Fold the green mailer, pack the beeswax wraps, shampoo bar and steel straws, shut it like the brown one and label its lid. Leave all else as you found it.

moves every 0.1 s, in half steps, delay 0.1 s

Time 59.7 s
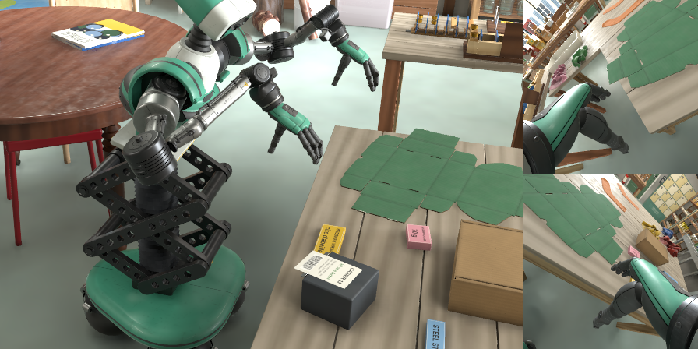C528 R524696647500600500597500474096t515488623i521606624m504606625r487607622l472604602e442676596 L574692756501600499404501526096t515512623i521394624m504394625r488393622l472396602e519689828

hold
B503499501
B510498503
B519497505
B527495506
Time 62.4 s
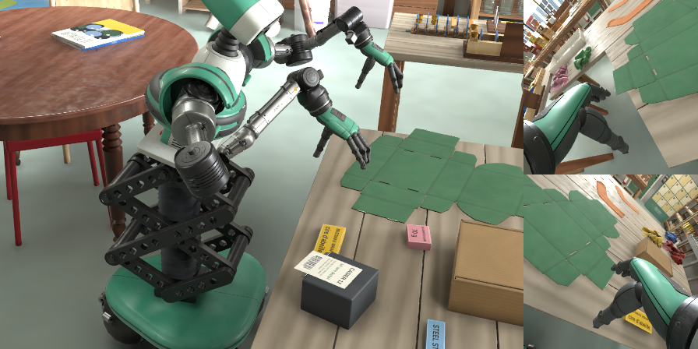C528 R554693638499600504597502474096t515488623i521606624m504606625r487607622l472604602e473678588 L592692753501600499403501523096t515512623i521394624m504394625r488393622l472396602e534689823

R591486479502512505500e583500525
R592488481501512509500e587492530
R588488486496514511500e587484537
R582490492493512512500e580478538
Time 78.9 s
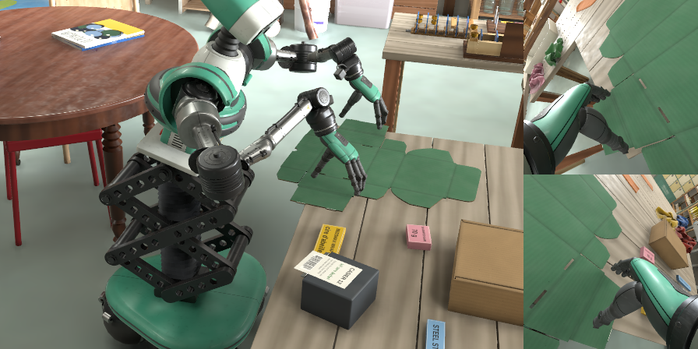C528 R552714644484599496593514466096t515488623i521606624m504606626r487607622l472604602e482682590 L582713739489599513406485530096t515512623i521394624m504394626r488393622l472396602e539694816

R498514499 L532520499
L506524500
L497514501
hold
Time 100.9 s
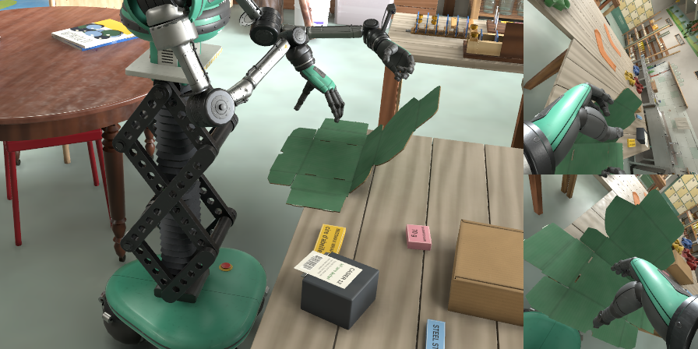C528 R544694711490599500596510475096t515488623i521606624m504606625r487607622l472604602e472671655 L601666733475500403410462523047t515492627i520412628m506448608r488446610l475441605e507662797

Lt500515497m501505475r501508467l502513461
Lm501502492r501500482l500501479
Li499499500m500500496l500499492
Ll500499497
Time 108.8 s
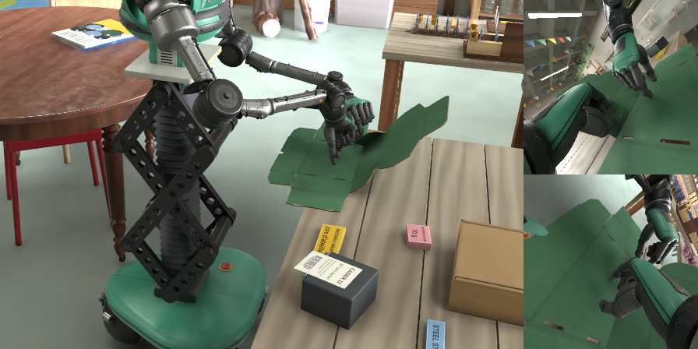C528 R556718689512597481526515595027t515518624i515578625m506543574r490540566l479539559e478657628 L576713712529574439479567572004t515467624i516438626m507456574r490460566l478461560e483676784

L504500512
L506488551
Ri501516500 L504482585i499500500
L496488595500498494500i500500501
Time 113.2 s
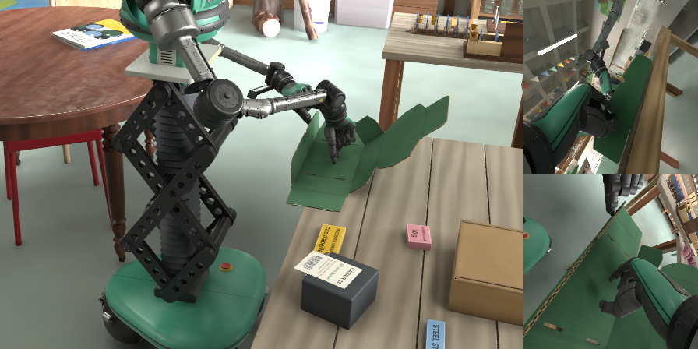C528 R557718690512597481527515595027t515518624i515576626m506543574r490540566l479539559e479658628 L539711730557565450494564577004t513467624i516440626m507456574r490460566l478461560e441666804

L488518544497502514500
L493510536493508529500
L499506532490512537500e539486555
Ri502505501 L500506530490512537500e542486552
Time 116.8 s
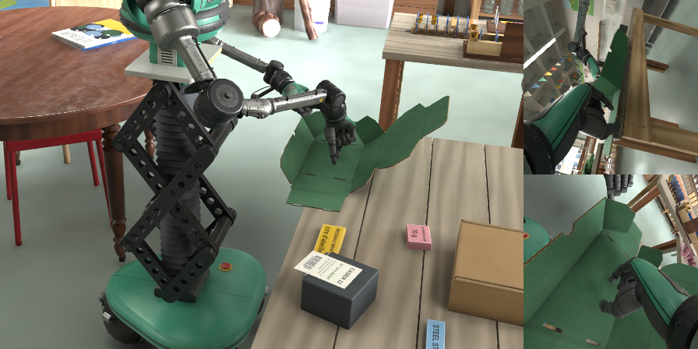C528 R557718690512597481527515595026t515518624i515575626m506543574r490540566l479539559e479657628 L544721750569565468502543590016t515475625i516431626m507456574r490460566l478461560e441664807

L512550496518498475500t500500499i499500500
L537530488510498485500t500504500i500496500
L552506485502498494500t500502500i500498500
L538482495494496498500t500507500i500493500
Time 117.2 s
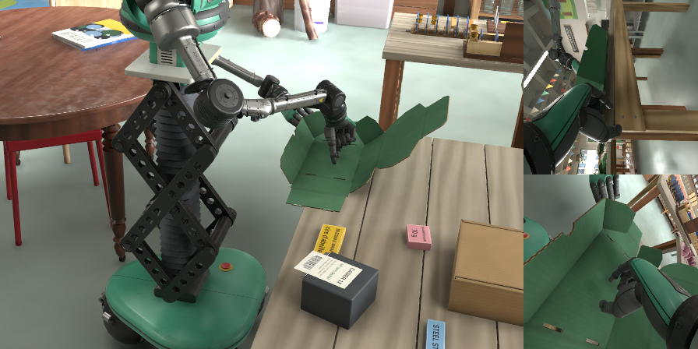C528 R557718690512597481527515595026t515518624i515575626m506543574r490540566l479539559e479657628 L547731749580555477506531595024t515480624i515426626m507456574r490460566l478461560e441669796

Ri502503500 L513466505485494499500t500502500i500498500e497498503
L500458504477494500500t500506500i499493500
L501460498471498504500t500507500i499490499
L502468490467500507500i499489499
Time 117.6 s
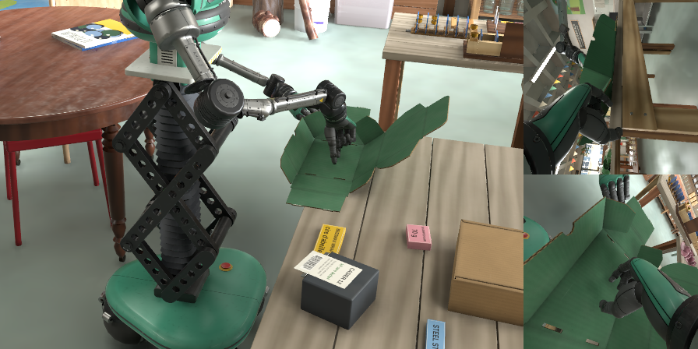C528 R557718690512597481527515595026t515518624i515575625m506543574r490540566l479539559e479657628 L552725749581552474503540592032t515486625i516422626m507456574r490460566l478461560e442669796

L501476485466504511500i498491499
Ri501503501 L499478480467506513500
L496478475470508517500
L494480470475512521500
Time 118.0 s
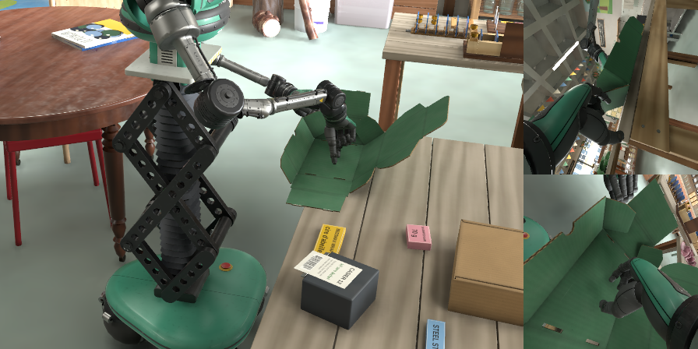C528 R557718690512597481527515595026t515518624i515575625m506543574r490540566l479539559e479657628 L551719746577550460502560580042t515492625i515412625m507456574r490460566l478461560e443670794

Ri501503502 L495482468480514525500i500498499
L496482466484518526500i500499499
L493484461488520527500e533496538
L493488457494522528500i501499500e539494538
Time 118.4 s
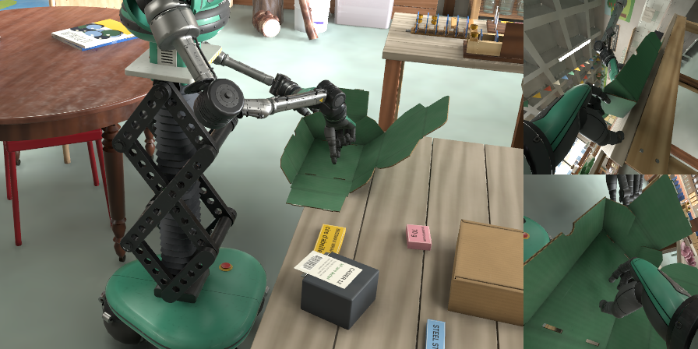C528 R557718690512597481527515595026t515518624i515575626m506543574r490540566l479539559e479657628 L549715739563554445498572569042t515492624i514413625m507456574r490460566l478461560e447671798

L494494459497520525500e536496529
L496496475499512515500i501498501
hold
hold
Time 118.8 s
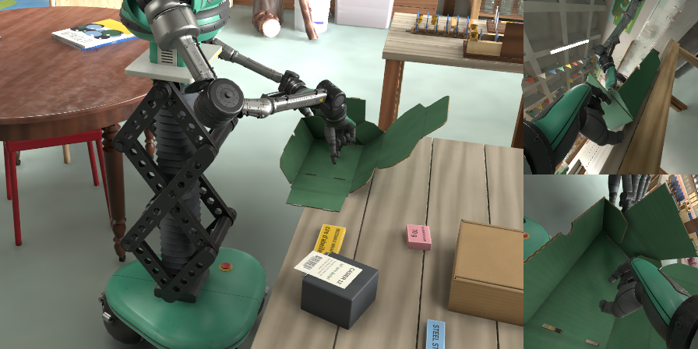C528 R557718690512597481526515595025t515518624i515574626m506543574r490540566l479539559e479657628 L548713732546561436495574567041t515492624i514416625m507456574r490460566l478461560e454670804

Ri502505500 Li501495500
L501502503501498496500i502495500
L506506519503490486500i502494500
L508510535505482476500
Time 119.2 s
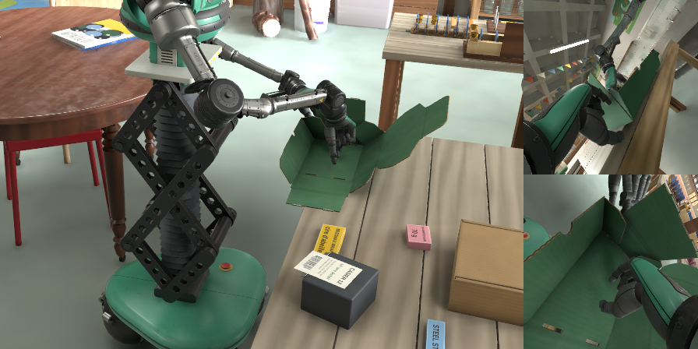C528 R557718690512597481527515595026t515518624i515575625m506543574r490540566l479539559e479657628 L547713732547561436495574567041t515492624i515415625m507456574r490460566l478461560e454670804

L507514543509478471500
L505518543513478471500
L500522539517482472500i500501500
R493514495 L494522534521484474500
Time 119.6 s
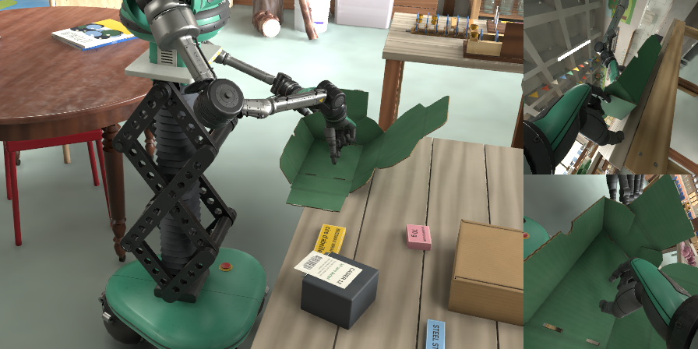C528 R557718690512597481527515595026t515518624i515576625m506543574r490540566l479539559e479657628 L549715740566554447499571570043t515492625i516411625m507456574r490460566l478461560e446670798

R493498495 L476516536521488478500i500502500
R500478494497504503500i501503502 L459504534520492486500i499502500e449476504
R521462489502518501500i501501501 L450480524522500500500i499502500
R540454483504530500500i499497500 L449458511526506512500
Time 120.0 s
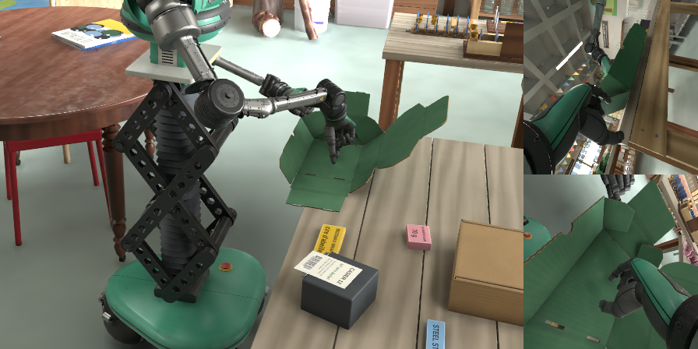C528 R556716689511597480527517595028t515518624i516579626m506543574r490540566l479539559e479657628 L545718748578549461502560580042t515492624i516413625m507456574r490460566l478461560e438668795

R548454480504534500500i499496499 L453446500527510519500
R553452479505536498500 L458440493526512521500
R555448478508536496500 L463438490526514521500
R557444479508534496500 L468444482526514521500
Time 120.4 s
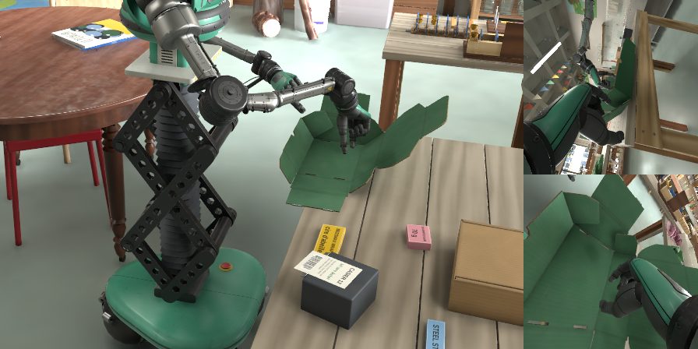C528 R566706685507598482549513586026t515518624i515575626m506543574r490540566l479539559e481655628 L535709749569565468502543590042t515492624i515414625m507456574r490460566l478461560e431655811

R556442476506532496500 L490458458525512520500e576462582
R554444475504532495500 L512472438521512518500i500502500e580520526
R559438475504532495500 L533482425523510517500t500494500i500507500e581572473
R566432473506534496500 L542486411526510521500t500499500i500502500e596598438
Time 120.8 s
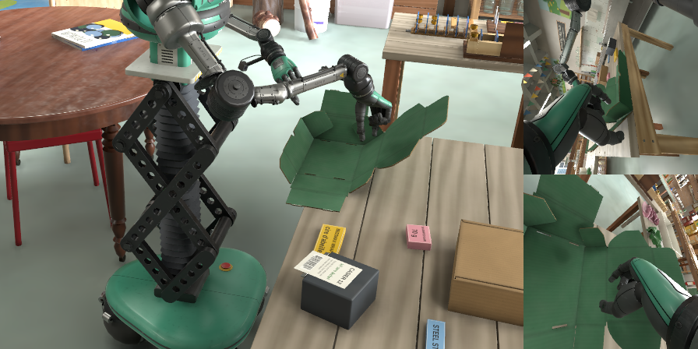C528 R577695680505599485569507572026t515518624i515575626m506543574r490540566l479539559e486652629 L532700741556579474506527596042t515492624i515415625m507456574r490460566l478461560e444648827

R568428472506534496500 L548486405528510521500t501485499i501515499m500500498r500500498l500500499e617600416
R568428472506534496500 L551488404528510521500t500498500i500504500m499500500r500499500l501500500e632584404
R566430471504536495500 L553504411526512521500t500497500i500504500r500500501e632560400
R564434473504536495500 L556526419526512521500t499500500i500498500m500500501r500500501
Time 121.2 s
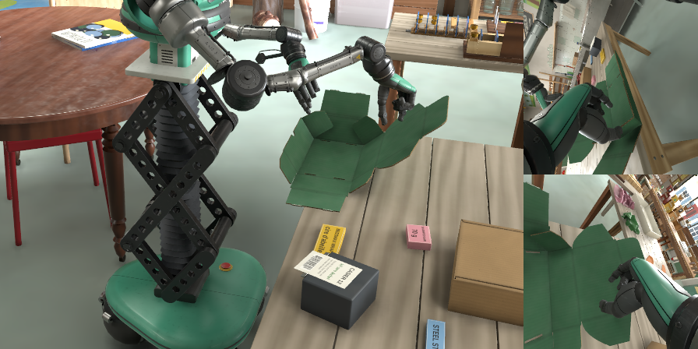C528 R591680675505599489585502553026t515518624i515575626m506543574r490540566l479539559e494646632 L540698722542590487511509599026t515482624i515426625m506456573r490460565l479461559e467667811

R560440476506536496500 L558544426525512518500t500498500
R555448478506536496500 L559552428525512518500t500499500
R550458480505536498500 L560556431523512517500t500498500i500502500
R543468482505536498500 L558558432523512517500t500493499i500507499m500500498r500500498l500500499
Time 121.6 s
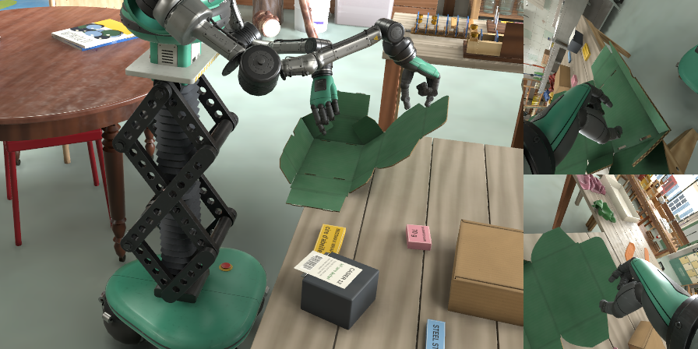C528 R604667670504600492596498529026t515518624i515575626m506543574r490540566l479539559e502638637 L552707706528596503520491598027t515483624i515424625m506456574r490460566l479461560e491672789

R538480484505534498500 L539550453515508512500t500499500i500501500m500501500r500500499l499500500e566474437
R530490488504534500500 L516540480i500498500m500500501r500500501e530484482
R522500493504536500500 L502530501500500500500m500500501r500500501l500500501
R514508497504536501500 L497518503l501500500
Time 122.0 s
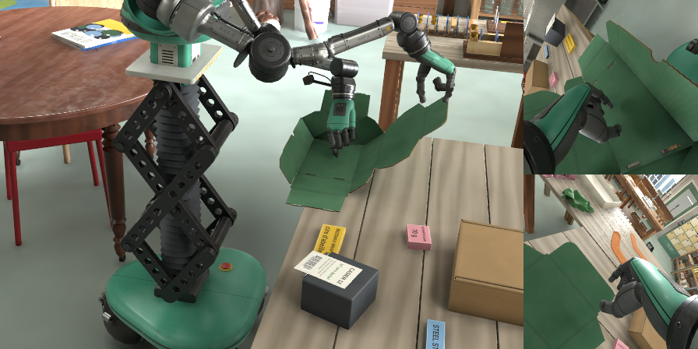C528 R613663666503600496600498504026t515518624i515575626m506543574r490540566l479539559e507633643 L560717697520597513527482595023t515480624i515427625m506457574r490460566l478461559e505668775

R512518496506536502500 L499514504
R511522493506534502500 L499518504i500498501
R508518496504524501500 L500518504
R504508500 L500518506i500496502
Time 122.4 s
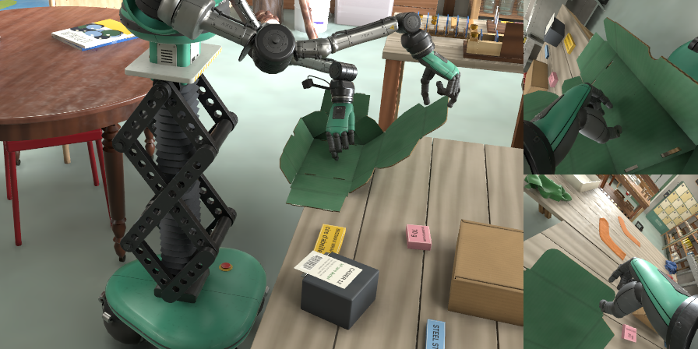C528 R615665665500600499597499477026t515518624i515575626m506543574r490540566l479539559e510630649 L559719696520597512527483595024t515481624i515428624m506457574r490460566l479461560e505668775

Li499494502
Li499493502
Li500492502
Li500491501
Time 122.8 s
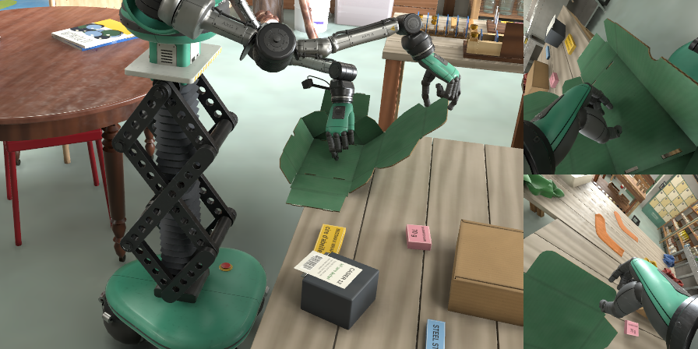C528 R615666665500600500596500473026t515518624i515575626m506543574r490540566l479539559e510630650 L559719696520597511527483595023t515481624i515429625m506457574r490460566l479461560e505668775

R504504500 Li500490501
R507504498 Li500490501
Li500489501
hold
Li500488501
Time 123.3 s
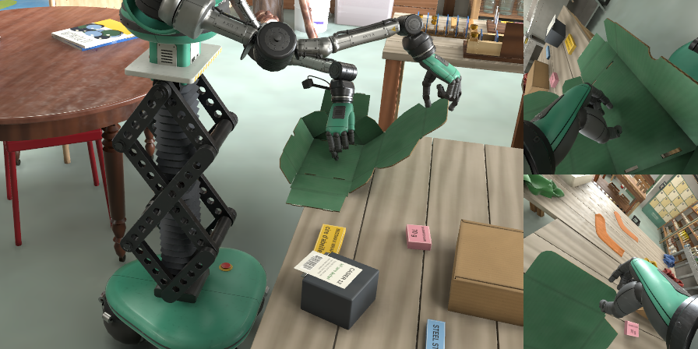C528 R616667665500600500596500473026t515518624i515575626m506543574r490540566l479539559e510630650 L559719696520597511527483595024t515481624i515428625m506457574r490460566l479461560e505668775

hold
Ri500501500 Li499487502
Rt500495501i500507501m500500508r500499503l500500501
Rt500484501i502517501m499507527r499498518l501496509 Li499486502
R503502499t500475500i505525499m498533545r497519546l500505534
Rt500476497i503521497m499557539r497553550l496535547
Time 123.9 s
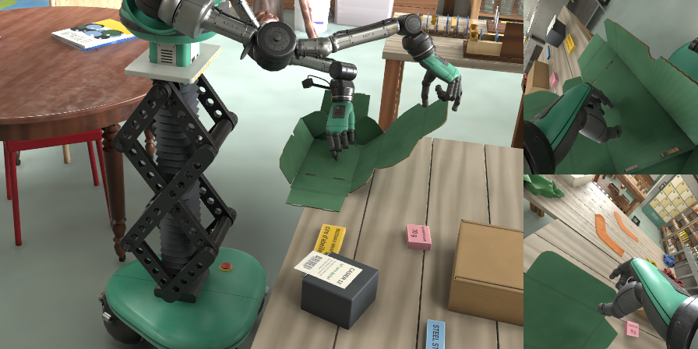C528 R616666665500600500596500473045t515508626i517589627m505546595r490537580l480536567e510630650 L559718697520597511527484595024t515481624i515428626m506457574r490460566l479461560e505668776

Rt500485497i502512497m499554520r498565531l490564530 Li500485500
Ri502505499m499527503r500546507l493552508 Li500484500
Rm500511499r501517498l498528495
Rr500506499l501511495 Li499484500
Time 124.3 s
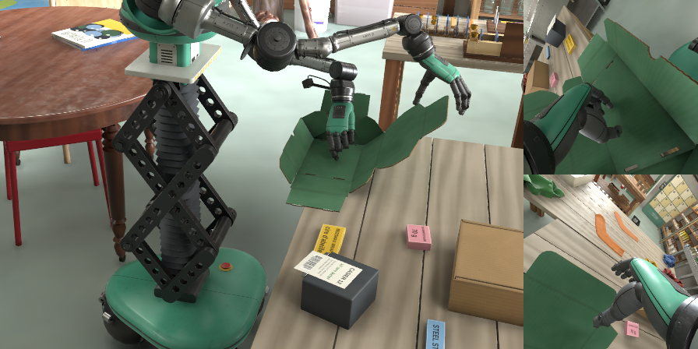C528 R616667665500600500596500473096t515488623i521606624m504603625r488603622l471596606e510630650 L560719697520597511527484595024t515481624i515427625m506457574r490460566l479461560e505668776

Rm500503500l500506497
R503504499 Li499483500
R499526497
R495554496 Li499483501
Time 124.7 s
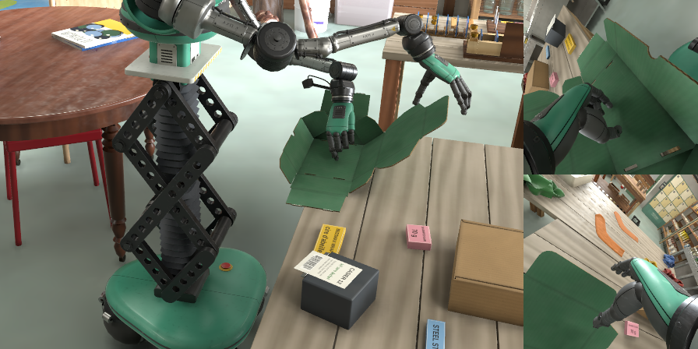C528 R616667665500600500596500473096t515488623i521606624m504606625r487607622l472603603e510630650 L560719697520597511527483595025t515481624i515426625m506457574r490460566l479461560e505668776

R492572493500498500500
R491570495e488526491
R482538502 Li499483501
R469496510
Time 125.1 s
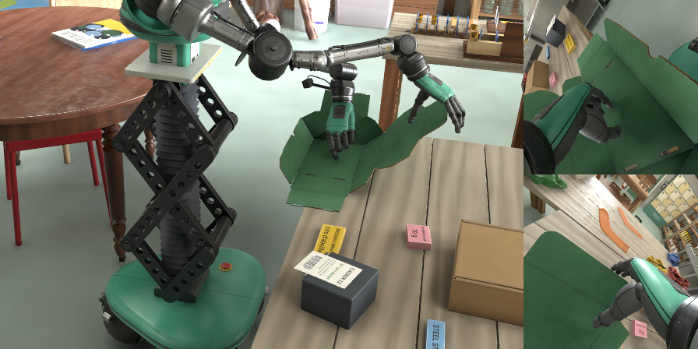C528 R614680665500600500597500474096t515488623i521606624m504606625r487607622l472604603e508635649 L560719697520597511527483595025t515481624i515426625m506457574r490460566l479461560e505668776

R461470518 Li499482501
R459466519t500505502m500498500r500498500l500499501
R450460524m500495500r500495500l500497502
R443450528m500495500
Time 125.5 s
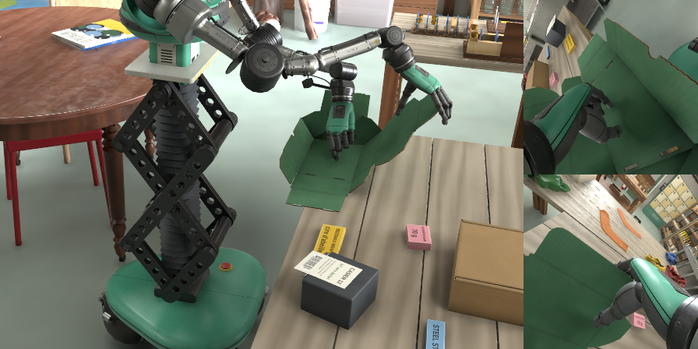C528 R605674669501600500597499474096t515490624i521607624m504605625r487605622l472603603e503640643 L560719697520597511527483595025t515481624i515426625m506457574r490460566l479461560e505668776

R437450532t500508502i500496502m500500501r500496500 Li499481500
R435454531t500509502i500495502m500501501
R437462530t500508501l500499500
R441468531
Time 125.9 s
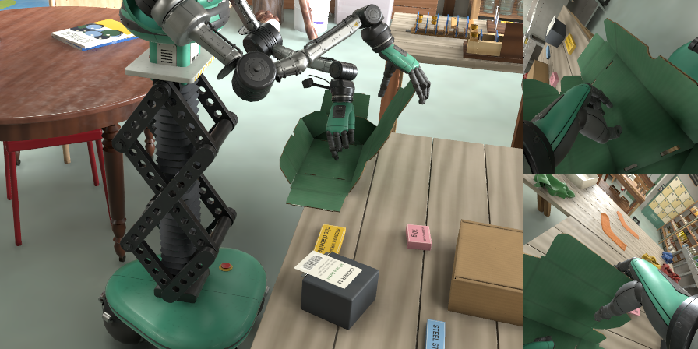C528 R591664675501600500597498474089t515499626i521602625m504603626r488600622l472600605e499644638 L560719697520597511527483595025t515481624i515426625m506457574r490460566l479461560e505668776

R446480529t500503500i500499501m500499500e491506490 Li499481500
R451490529t500504500i500497501m500498500r500499500 Li499480500
R456500526t500505500m500497500l500502499
R460504526t500505500i500497501r500499500
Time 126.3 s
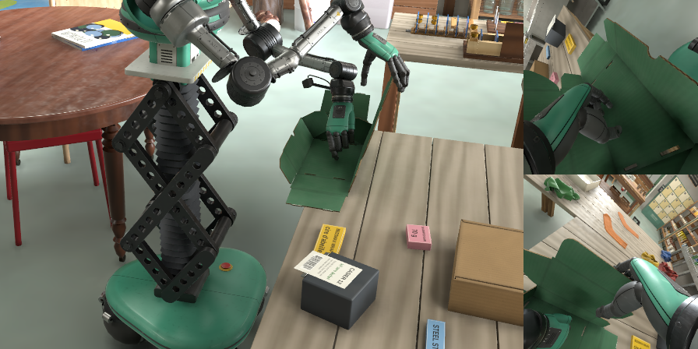C528 R578660682501600499597499474081t515505626i521599626m504602626r488600622l473596606e496646636 L560719697520597511527483595025t515481624i515426625m506457574r490460566l479461560e505668776

R466506523t500505500i500497501m500497500r500498500l500502499
R471510521t500505500i500496501m500497500r500498500l499501500
R476512519t500506500i500496501m500497500r500498500
R482514519t500506500i500496501m500497500r500498500l500499500 Li499479500
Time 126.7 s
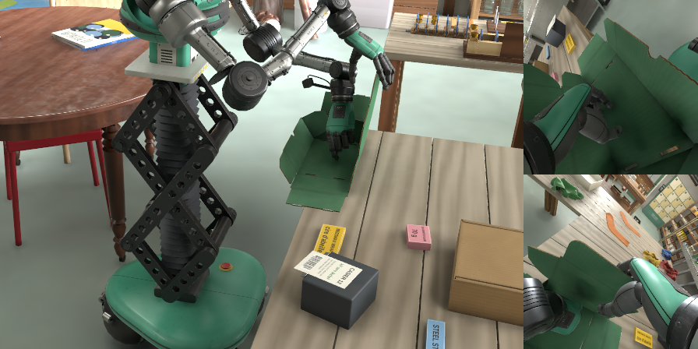C528 R571661687501600500597499474071t515511626i521595627m504598626r488598622l472597606e493649636 L560719697520597511527483595025t515481624i515426625m506457574r490460566l479461560e505668776

R487514518t500506499i500496500m500497500r500497500l501500500
R492514516t500506499i500496500m500497500l500502499
R500516513t500507498i500495499m500495499r500496500l500497502
R504516512t500508498i500492498m500491499r500491500l500499500
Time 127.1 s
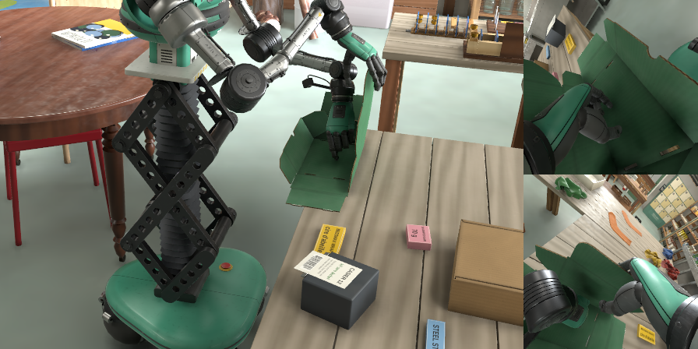C528 R568664691501600500597499474058t516519625i521590628m504594626r488595622l472597606e492651638 L560718697520597511527483595025t515481624i515425625m506457574r490460566l479461560e505668776

R508516507t500508498i500491498m500490499r500490500l500499500
R511516500t500508498i500492498m500491499r500490500l500493502
R510518495i500493499m500492500r500490500l500491503
R510518495t500499500i500497499m500494500r500491500 Li499479500
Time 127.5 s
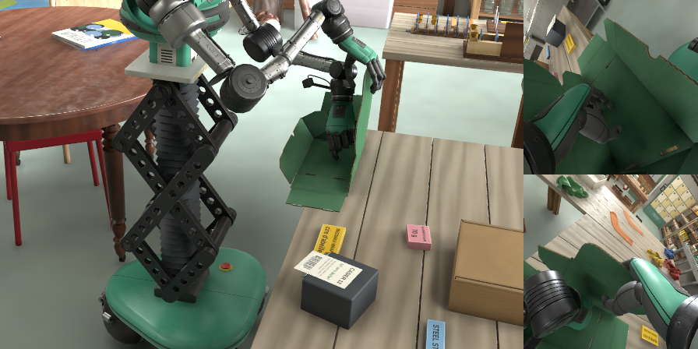C528 R569667692500600500597500474037t516529623i521578625m504582624r488582622l472591608e492652639 L560718697520597511527483595025t515481624i515425625m506457574r490460566l479461560e505668776

R508516495t500498501i500498500m500495500r500493500
R508516495t500499501i500499500r500495500
R508522495i500498500m500497500
R508526495t500502500i500498500r500497500 Li499479499
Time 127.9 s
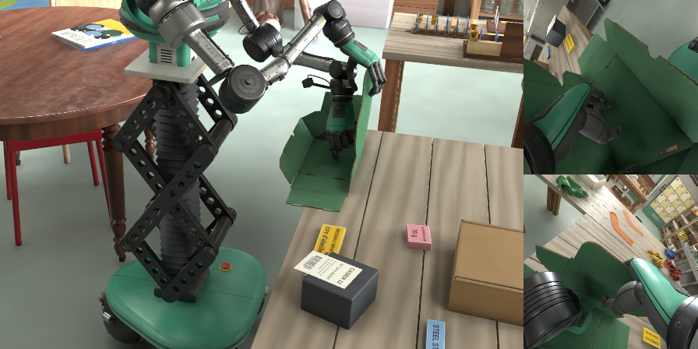C528 R570668692501600500597499474033t516528623i521575625m504576625r488573622l472587609e492653639 L560718697520597511527483595025t515481624i515425626m506457574r490460566l479461560e505668776

R507526494t500503499i500497500m500497500
R507526494t500504499i500497500r500498500
R510510495t500505499i500497500m500497500r500498500
R510510495t499494502i500501501m500500501
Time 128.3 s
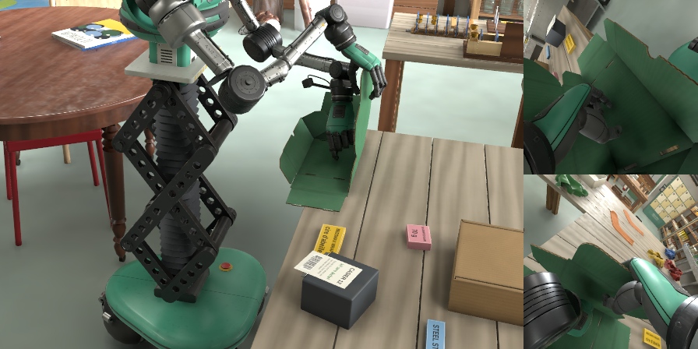C528 R571670692501600499597499474026t516531623i521572625m504573625r488571622l472587609e492653639 L560718697520597511527483595025t515481624i515425625m506457574r490460566l479461560e505668776

R506510496t499497502i500497501m500496501r500495500l500496500
Rt500499501i500496500r500495500
R501508498t500503500i500494500m500495500r500495500l500496500
Rt500503500i500494500m500495500r500495500l500496500
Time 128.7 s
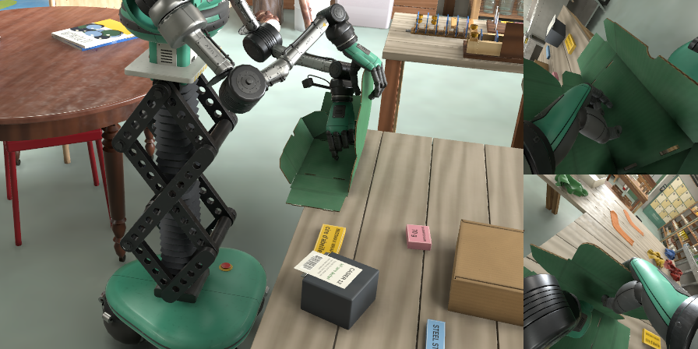C528 R572670691501600499597499474025t515529624i521568625m504569626r488565622l472583609e492653639 L560718697520597511527483595025t515481624i515425625m506457574r490460566l479461560e505668776

Rt500503500i500495500m500495500r500495500l500496500
Ri500494500m500495500r500495500l500496500
Rt500503500i500494500m500494500r500495500l501496500
Rt500503500i500494500m500495500r500495500l501496500
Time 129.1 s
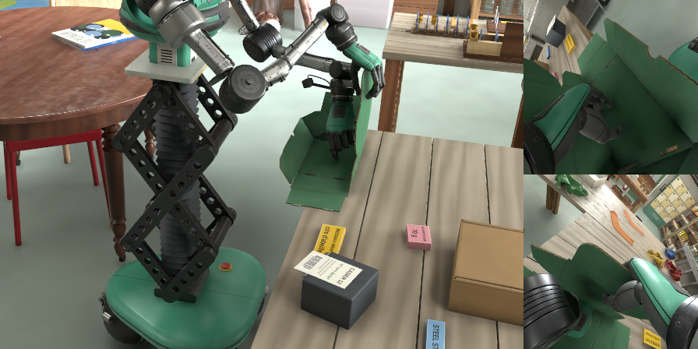C528 R572670691501600499597499474015t515533624i521561626m504563626r488559622l472577610e492653639 L560718697520597511527483595025t515481624i515425625m506457574r490460566l479461560e505668776

R501510498t500503500i500494500m500494500r500499500l500496500
R498510499t500503500i500493499m500494499l500496500
R496512499t500504500i500499499m500494499l500496500 Li500478499
R496512499t500504500m499500500l500496500
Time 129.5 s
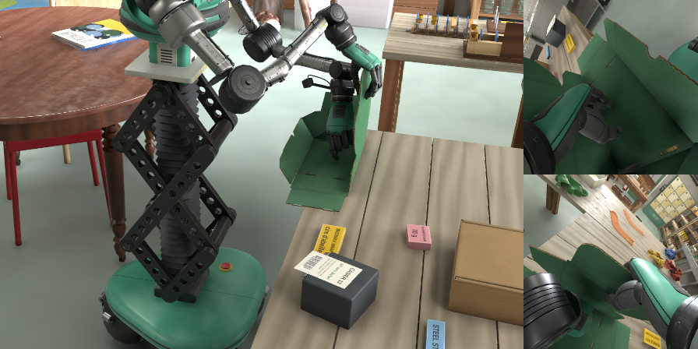C528 R571670692501600499597499474004t515536624i521555626m504556625r488558622l472572610e492653639 L560718697520597511527483595025t515481624i515425625m506457574r490460566l479461560e505668776

Rt500504500l500495500
Rt500504500m500501500l500495500
Rt500504498i500498499m500497499r500499499l501493500
Rt502520491i500488496m501492497r500496499l501489500
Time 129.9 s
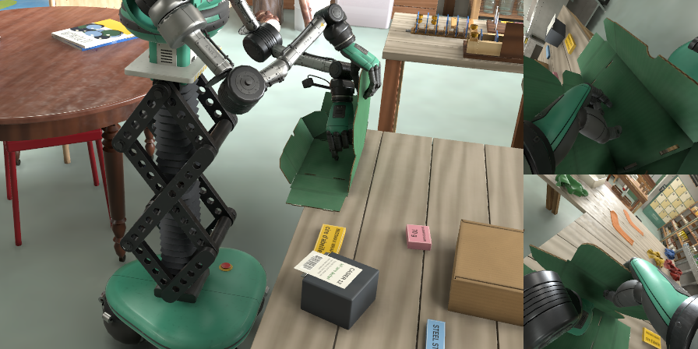C528 R571670692501600499597499474002t515541625i521557625m504557626r488558622l472566610e492653639 L560719697520597511527483595026t515481624i515424625m506457574r490460566l479461560e505668776

Rt505534480i499480491m501488494r500495498l501488500 L498520499i499479500
Rt506539476i498478489m501487493r501495498 L497502501504498501500
Rt506538476r501495498 L493480506502496501500
R501512498i498478489m501487493l501496499 L481458516496488505500i500487499
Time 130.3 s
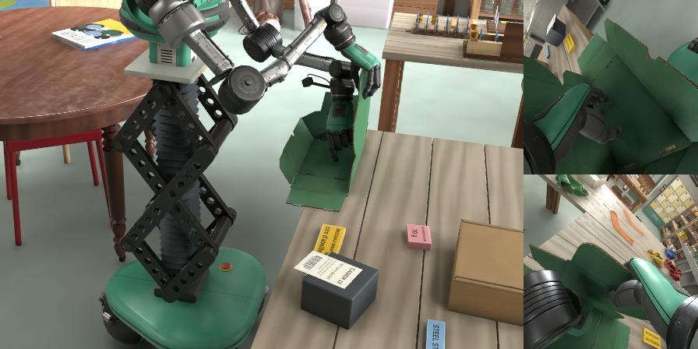C528 R571670692501600499597499474000t516543623i522555625m504555625r488556621l472555610e492653639 L559718698520597512526483595033t515481624i514410626m506457574r490460566l479461560e505668776

L466440528486478510500i500511500
L457436540481472512500i501518500
L461438547479470511500t500507500i501501500
L466444556479468511500i501501500
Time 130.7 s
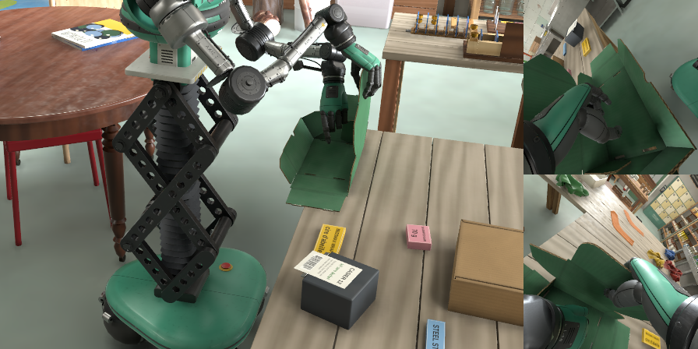C528 R571670692501600499597499475000t516543623i520555625m506555625r488555621l472554610e492653639 L552706704512599504512494599029t515482624i515418625m506457574r490460566l479461560e499670785

L474450563478468509500t500506500
L484458571476468506500e425502564
Rl503497499 L491464580476470502500e419496562
L497474587477470500500e415488560
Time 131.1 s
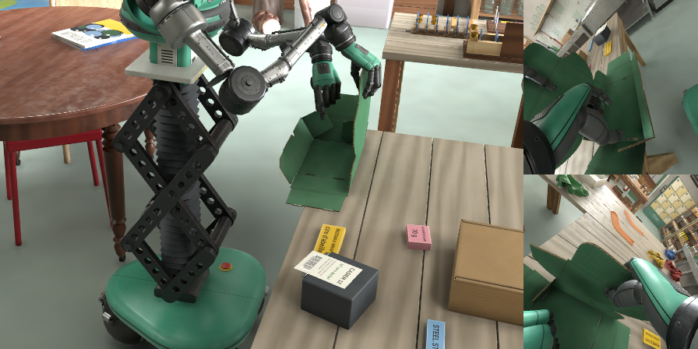C528 R571670692501600499597499475000t516543623i520555625m506555625r488555621l472554610e492653639 L546696717508599489489512599037t515489624i515417626m506457574r490460566l479461560e485671798

L507480590477470498500t500502500i500499500e412482552
L512488592476470495500t500507500i500493500e412480542
L517496592477470493500t500507500e412482529
L521504591478468492500e419484512
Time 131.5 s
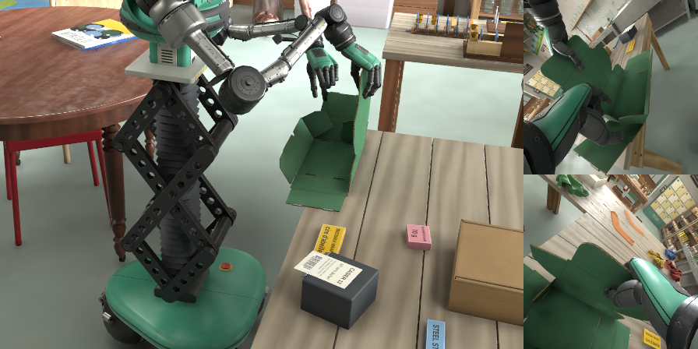C528 R571670692501600499597499475000t516543623i520555625m506555625r488555621l473554610e492653639 L548692735514596474469529590043t515493625i515413626m506457574r490460566l479461560e467668809

L522506589479468492500e426488498
L522512583481468493500
L522518577483466494500t500502500i500498500
L520522567484464496500t500507500i500493500
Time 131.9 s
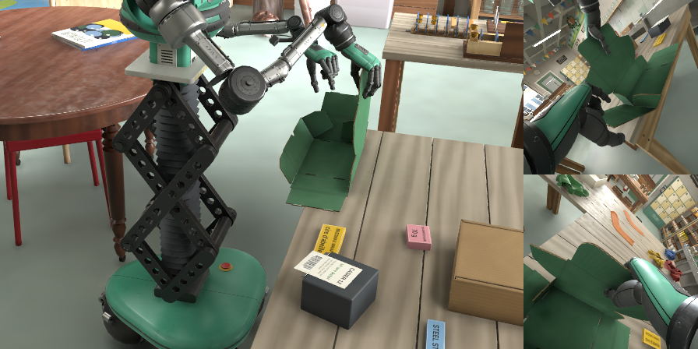C528 R571670692501600499597499475000t516543623i520555625m506555625r488555621l473554610e492653639 L553693753527590465451544575048t515496624i515410626m506457574r490460566l479461560e451666810

L516524555488464498500
L511524540492464499500
L505524527496462500500t500502500i500498500
L499524515499460504500t500507499i500494499e460496466
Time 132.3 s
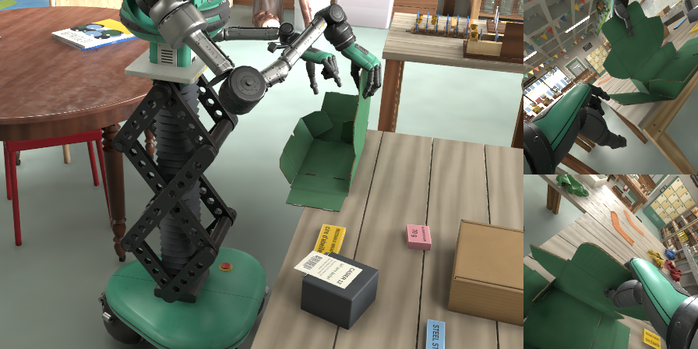C528 R571670692501600499597499475000t516543623i520555625m506555625r488555621l473554610e492653639 L556698764537586465434551556058t515503624i515403626m506457574r490460566l479461560e442666803

Rt506537477m498487493r500495498l503496498 L497524503502462505500t500502500i500498500e464492476
L492524493504462506500t500504500i500497500e464496465
L490522486506462507500t500500501i500500501e463504433
Rm502489495l502497499 L488520481509462505500t500504499i500497499e464506403
